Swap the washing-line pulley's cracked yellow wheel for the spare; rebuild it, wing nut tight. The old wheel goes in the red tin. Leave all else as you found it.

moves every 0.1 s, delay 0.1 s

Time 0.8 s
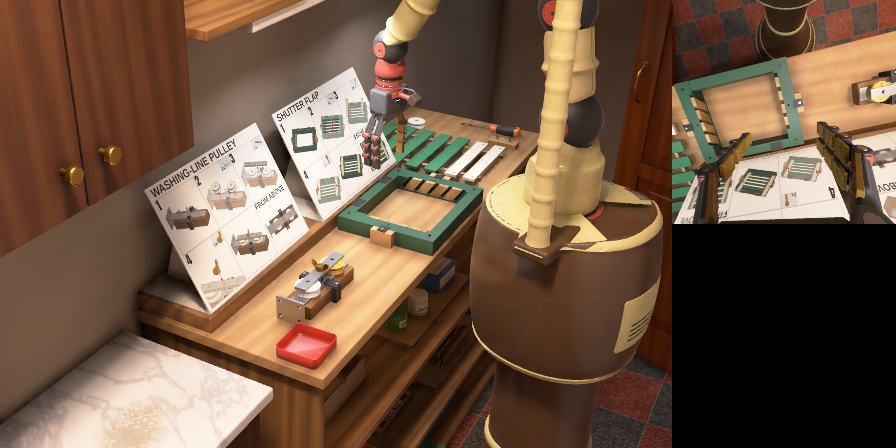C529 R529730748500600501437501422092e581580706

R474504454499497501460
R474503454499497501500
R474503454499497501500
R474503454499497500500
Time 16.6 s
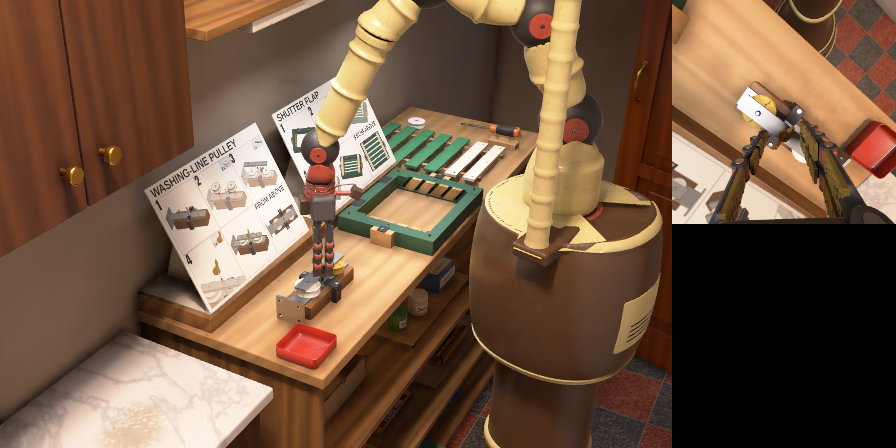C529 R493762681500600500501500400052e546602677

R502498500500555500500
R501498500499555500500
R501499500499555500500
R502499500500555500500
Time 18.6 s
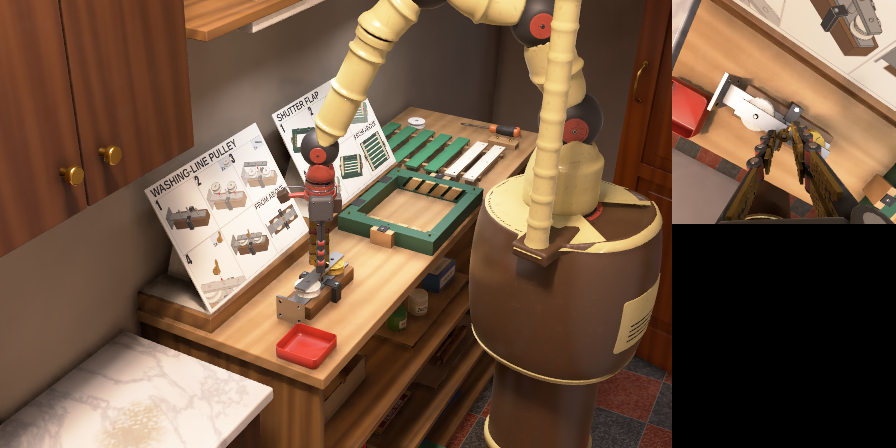C529 R493762681500600500490500599018e546602677

hold
hold
R503498499500485500500
R503498499500469500500
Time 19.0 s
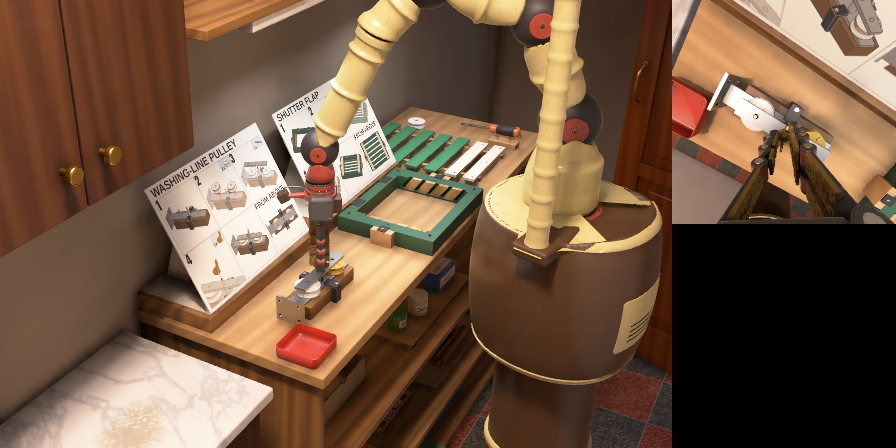C529 R493762681500600500482500598016e546602677

R503498499500456500500
R503498500500448500500
R503498500500445500500
R503498500500444500500
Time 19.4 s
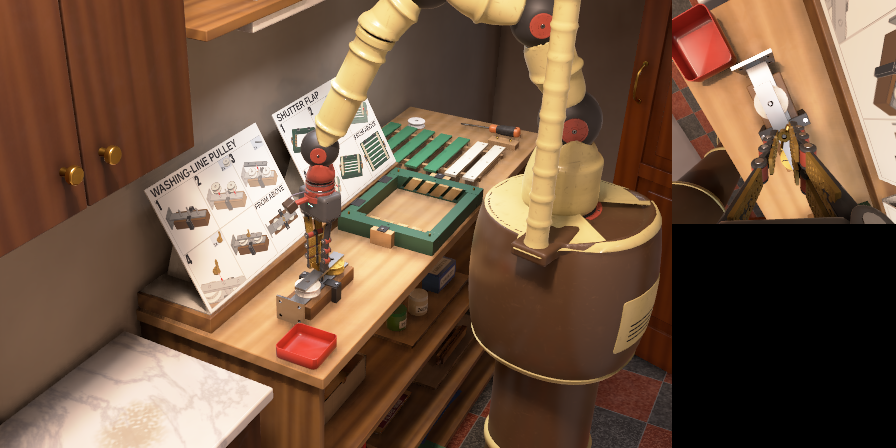C529 R493762680500600500422500562016e546602677

R503498500500444500500
R503498500500444500500
R503498500500444500500
R502498500500444500500
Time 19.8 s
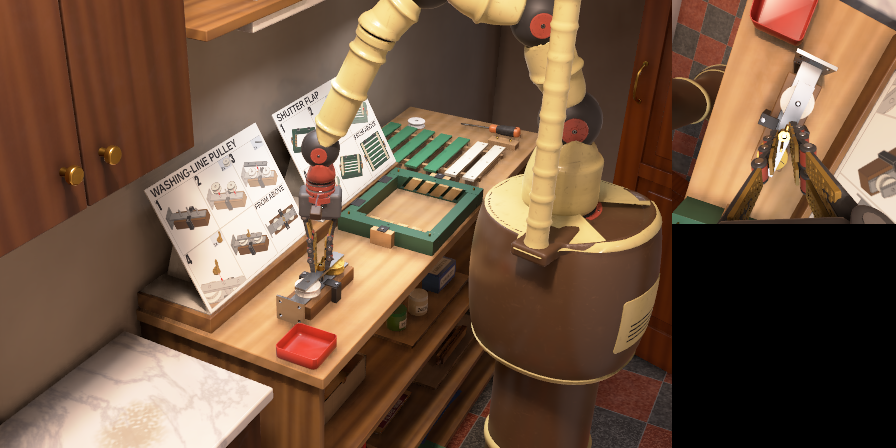C529 R493762681500600500401500484016e547602677

R502498500500444500500
R502498500500444500500
R502498500500444500500
R502498500500445500500
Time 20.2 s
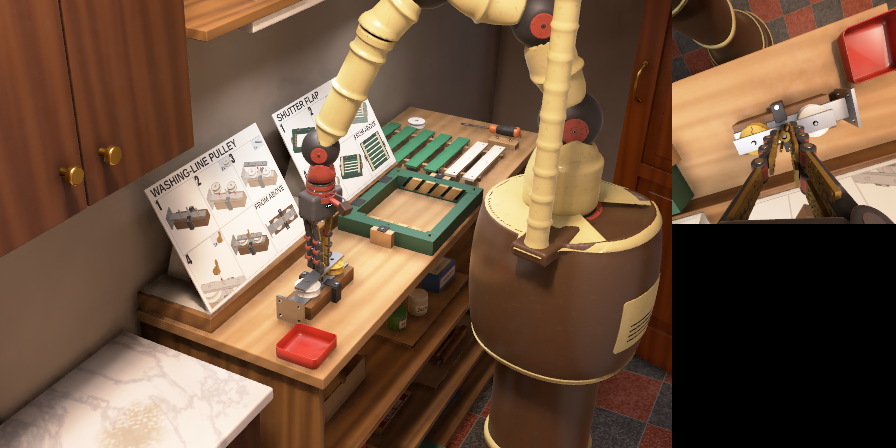C529 R493762681500600500445500416016e547602677

R502498500500445500500
R501498500500444500500
R501498500500444500500
R501498500500445500500
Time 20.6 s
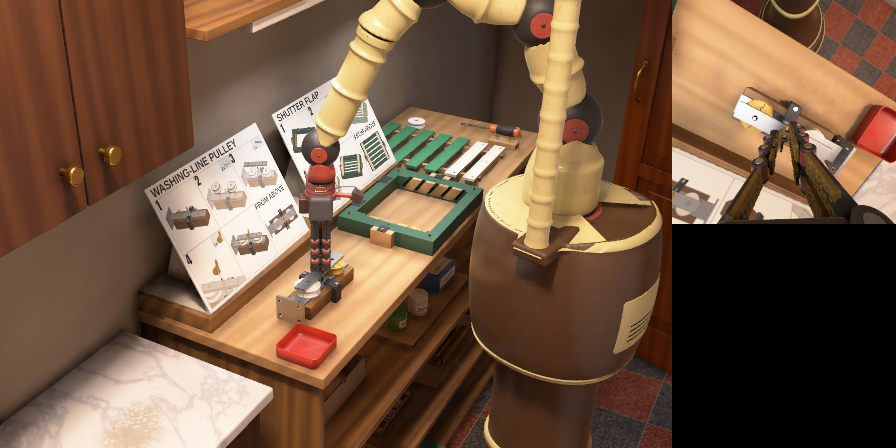C529 R493762681500600500525500403016e547602677

R501498500500445500500
R501498500500445500500
R501498499500444500500
R501498499500444500500
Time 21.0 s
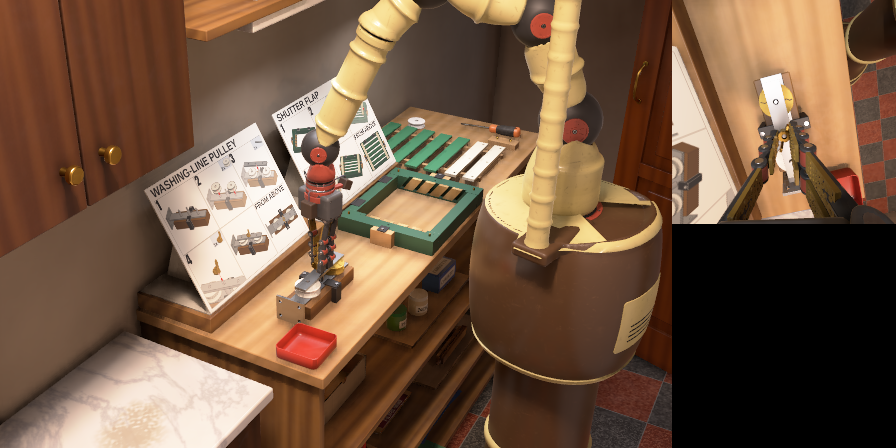C529 R493762681500600500588500452016e547602677

R501498499500445500500
R502498499500445500500
R502498499500444500500
R502498499500444500500
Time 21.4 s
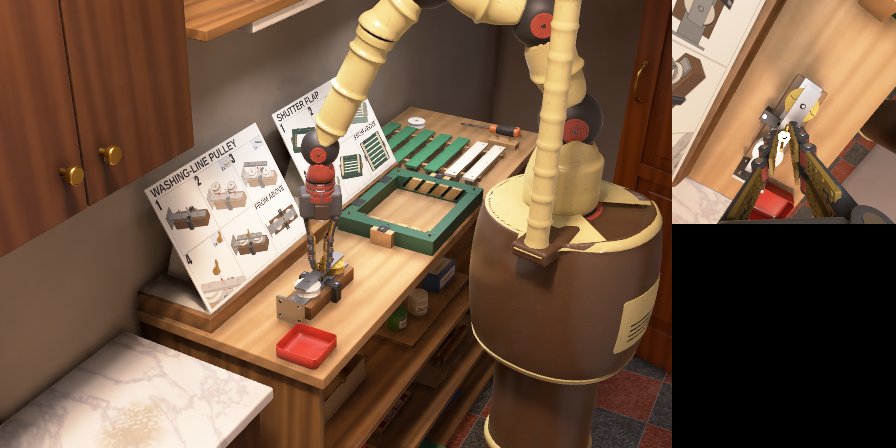C529 R493762681500600500595500532016e547602677

R502498499500445500500
R502498499500446500500
R502498499500453500500
R502498499500462500536
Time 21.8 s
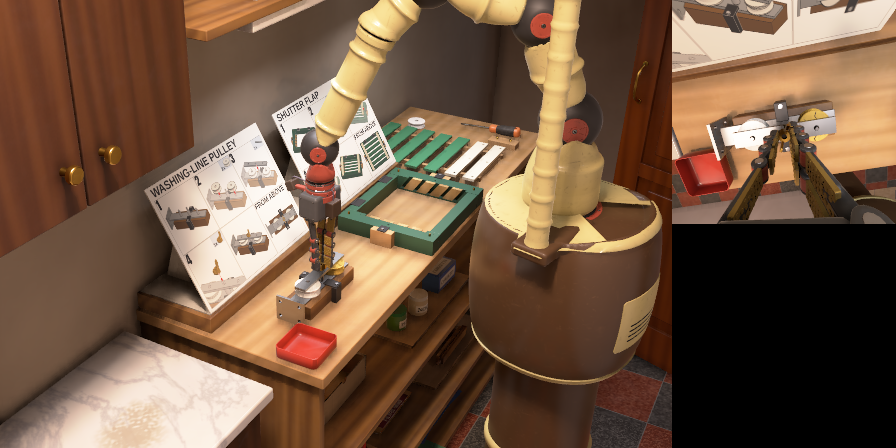C529 R493762681500600500545500589016e547602677

R502498499500477500500
R502498499500490500500
R502498499500498500500
R502498500500504500500
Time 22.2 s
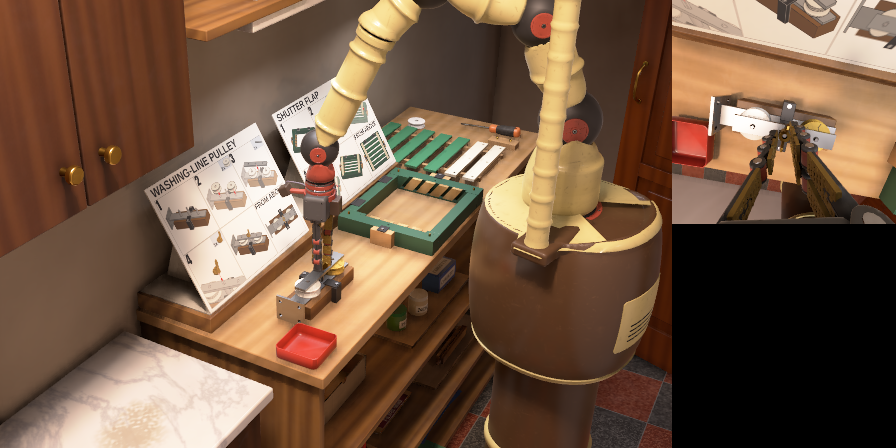C529 R493762680500600500525500597026e547602677

R502498501500517500500
R501498501500531500500
R501498500500543500500
R501498500500551500500
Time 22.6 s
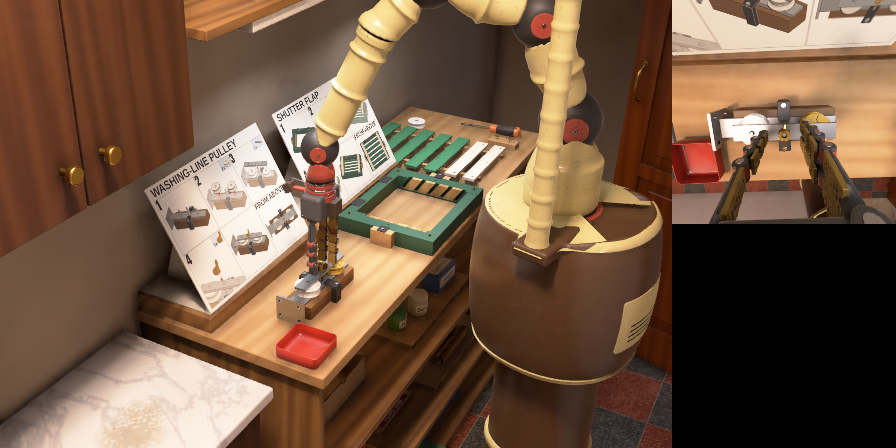C529 R493762680501600500562500579052e547602677

R501498500500554500500
R501498501500555500500
R502499501500555500500
R502499501500555500500
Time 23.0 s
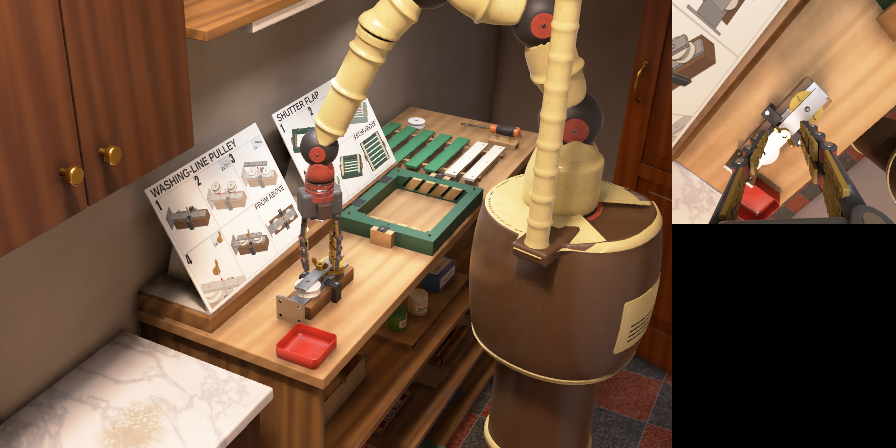C529 R493762681501600500600499509052e547602678

R502498500500555500500
R501498500500555500500
R501498500500555500500
R502498501500555500500
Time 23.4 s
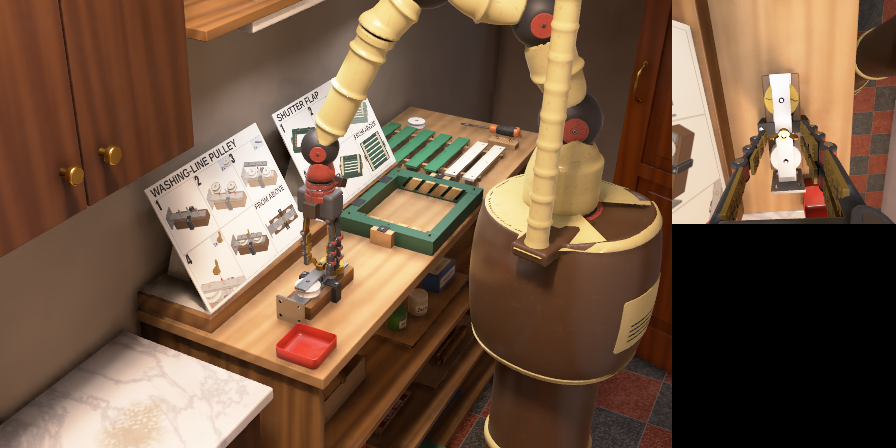C529 R493762681500600499574499433052e547602678

R502498501500555500500
R502498500500555500500
R502498500500555500500
R502498500500555500500
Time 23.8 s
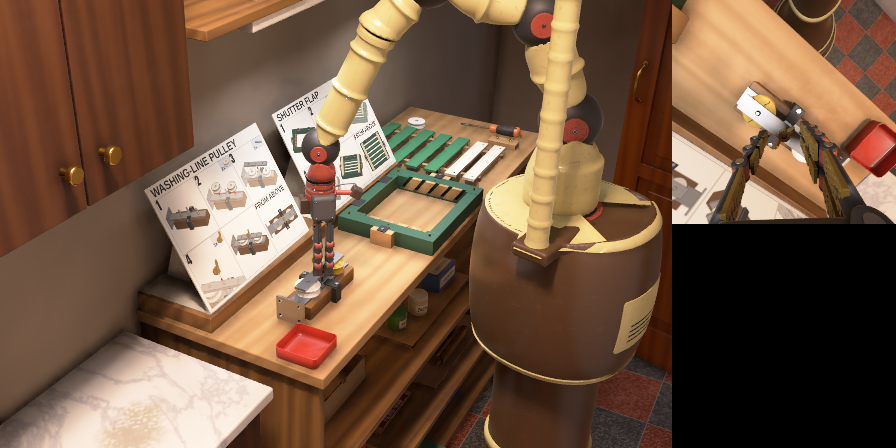C529 R493762681500600500501500400052e547602678

R502499500500555500500
R502499500500555500500
R502498500500555500500
R502498499500555500500
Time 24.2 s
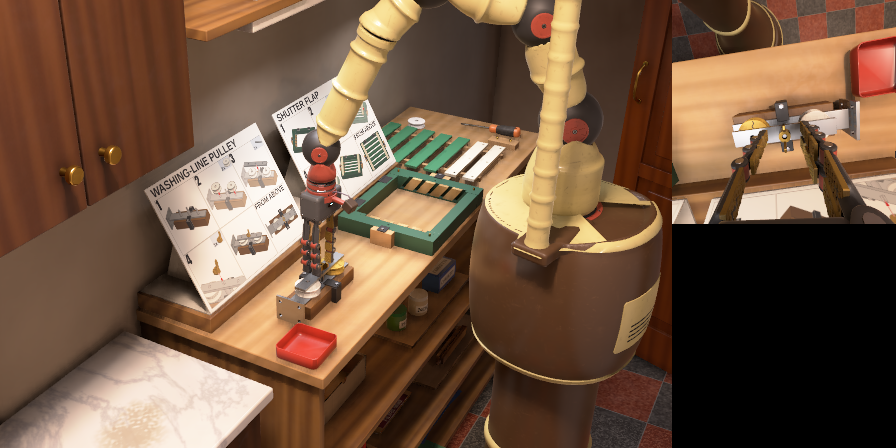C529 R493762681500600500427500431052e547602677

R502498499500555500500
R501498500500555500500
R501498500500555500500
R501498500500555500500
